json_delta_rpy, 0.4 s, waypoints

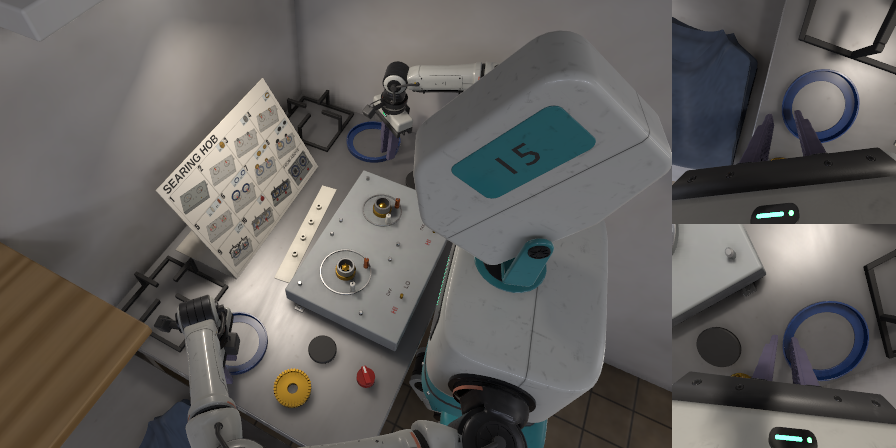R 374 -548 36, 0 0 -100, 73 -68 1, 22. L 520 178 38, 0 0 -100, 29 -96 0, 38. Base. Camera 184 416 1032, 20 -55 -81, -94 -33 -1

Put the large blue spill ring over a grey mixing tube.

{"right": {"position": {"x": -0.2, "y": 0.4, "z": -21.4}, "rotation": {"roll": 0.0, "pitch": 0.1, "yaw": 0.0}}, "left": {"position": {"x": 0.1, "y": -0.1, "z": -0.1}, "rotation": {"roll": 0.0, "pitch": 0.1, "yaw": 0.0}}}
